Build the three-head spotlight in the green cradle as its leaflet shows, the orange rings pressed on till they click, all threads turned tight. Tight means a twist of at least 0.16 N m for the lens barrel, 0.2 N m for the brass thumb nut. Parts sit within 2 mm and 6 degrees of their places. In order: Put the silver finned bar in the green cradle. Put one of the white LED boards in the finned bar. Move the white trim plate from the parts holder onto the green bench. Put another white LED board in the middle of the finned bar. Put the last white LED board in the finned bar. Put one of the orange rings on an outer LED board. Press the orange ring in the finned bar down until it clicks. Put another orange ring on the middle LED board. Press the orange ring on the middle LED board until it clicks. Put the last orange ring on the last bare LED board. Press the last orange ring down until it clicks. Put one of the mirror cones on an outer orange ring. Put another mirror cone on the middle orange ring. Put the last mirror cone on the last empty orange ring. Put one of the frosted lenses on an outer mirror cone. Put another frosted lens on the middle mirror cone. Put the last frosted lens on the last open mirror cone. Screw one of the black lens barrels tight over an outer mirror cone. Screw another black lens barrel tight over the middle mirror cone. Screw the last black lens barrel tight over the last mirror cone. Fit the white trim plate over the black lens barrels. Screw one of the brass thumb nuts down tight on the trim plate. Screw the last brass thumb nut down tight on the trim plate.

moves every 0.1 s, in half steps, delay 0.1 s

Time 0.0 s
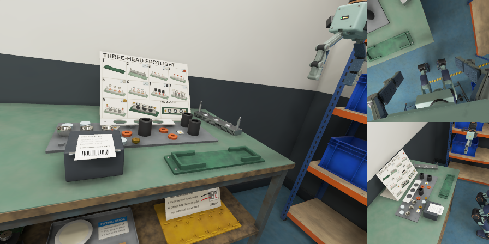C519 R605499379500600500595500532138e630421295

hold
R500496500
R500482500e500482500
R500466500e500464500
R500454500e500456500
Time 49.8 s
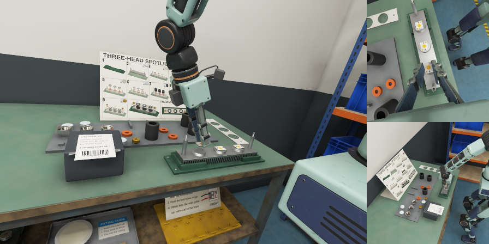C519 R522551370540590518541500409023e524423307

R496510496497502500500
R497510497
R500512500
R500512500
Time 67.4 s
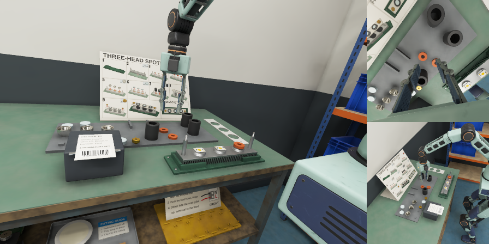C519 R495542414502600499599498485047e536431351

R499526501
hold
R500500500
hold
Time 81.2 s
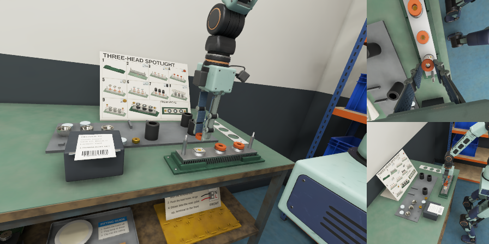C519 R522547371499600501542501409034e549408323

hold
hold
hold
hold
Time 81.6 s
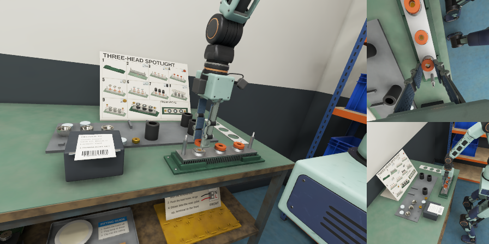C519 R522551370499600500542500409034e547410325

R500502500
R500506497
R500510497
R501512499501500499500
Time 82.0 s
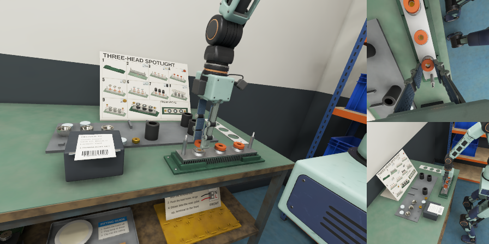C519 R522551370499600500542500409034e547410325

R500512500
R500512500
R500510500
R500510500
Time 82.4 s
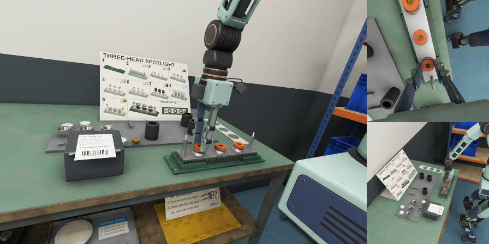C519 R522554370500600501542501409034e545411326

R500512500
R500500500
hold
hold
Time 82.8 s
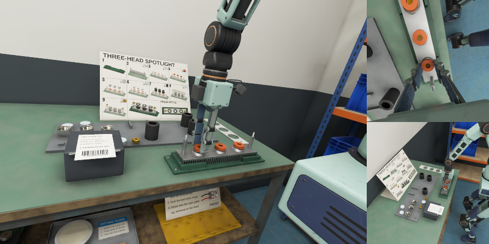C519 R522555370500600501542501409034e545412327

hold
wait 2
R500490500
R500480500
R500484500
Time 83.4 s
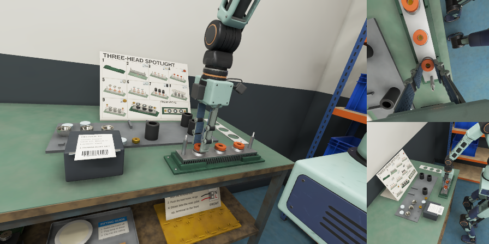C519 R522553370500600501542501409034e545411326

R500494500
hold
hold
hold
R500506500
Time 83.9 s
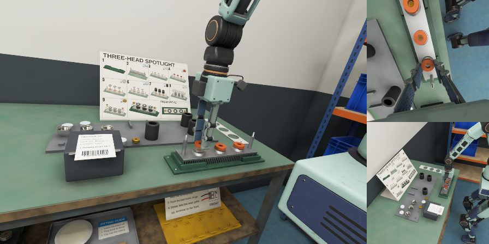C519 R522552370500600501542501409034e547410325

R500510500499500499500
R497512500
R497512500
R500510500
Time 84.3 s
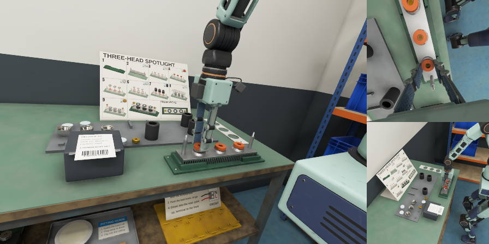C519 R522554370501600500542500409034e545411326

R500510500
R500512500
R500500500
hold
